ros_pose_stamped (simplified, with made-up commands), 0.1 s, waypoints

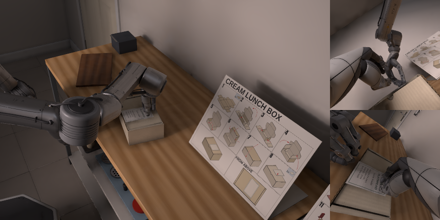R 714 -61 91, 1 1 -100, 19 98 1, 8, tips 17 39 134, 25 64 135, 6 63 135, -11 64 131. L 595 -59 128, 94 4 -34, -34 6 -94, 21, tips 15 -32 134, 25 -69 135, 7 -69 135, -12 -70 131. Base. Camera 418 -1110 920, 26 75 -60, 94 -33 0
right_pose: {position: {x: 0.7139, y: -0.0614, z: 0.0908}, orientation: {x: 0.093, y: 0.996, z: 0.003, w: 0.003}}
right_gripper: {position: 0.0079}
right_thumb: {thumb_x: 0.0167, thumb_y: 0.0394, thumb_z: 0.1342}
right_index: {index_x: 0.0250, index_y: 0.0636, index_z: 0.1355}
right_middle: {middle_x: 0.0064, middle_y: 0.0635, middle_z: 0.1351}
right_ring: {ring_x: -0.0109, ring_y: 0.0645, ring_z: 0.1314}
left_pose: {position: {x: 0.5945, y: -0.0593, z: 0.1279}, orientation: {x: -0.569, y: 0.587, z: -0.381, w: 0.431}}
left_gripper: {position: 0.0213}
left_thumb: {thumb_x: 0.0154, thumb_y: -0.0315, thumb_z: 0.1342}
left_index: {index_x: 0.0249, index_y: -0.0689, index_z: 0.1354}
left_middle: {middle_x: 0.0068, middle_y: -0.0692, middle_z: 0.1352}
left_ring: {ring_x: -0.0115, ring_y: -0.0702, ring_z: 0.1313}
base: {forward: 0.0000, left: 0.0000, turn_left: 0.000}

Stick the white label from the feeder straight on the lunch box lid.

right_pose: {position: {x: 0.7143, y: -0.0629, z: 0.0825}, orientation: {x: 0.093, y: 0.996, z: 0.004, w: 0.000}}
right_gripper: {position: 0.0168}
right_thumb: {thumb_x: 0.0157, thumb_y: 0.0324, thumb_z: 0.1352}
right_index: {index_x: 0.0250, index_y: 0.0638, index_z: 0.1363}
right_middle: {middle_x: 0.0067, middle_y: 0.0670, middle_z: 0.1369}
left_pose: {position: {x: 0.5959, y: -0.0595, z: 0.1281}, orientation: {x: -0.570, y: 0.590, z: -0.378, w: 0.430}}
left_gripper: {position: 0.0223}
left_thumb: {thumb_x: 0.0156, thumb_y: -0.0316, thumb_z: 0.1343}
left_index: {index_x: 0.0254, index_y: -0.0693, index_z: 0.1358}
left_middle: {middle_x: 0.0067, middle_y: -0.0699, middle_z: 0.1351}
left_ring: {ring_x: -0.0115, ring_y: -0.0702, ring_z: 0.1312}
base: {forward: 0.0000, left: -0.0007, turn_left: 0.001}
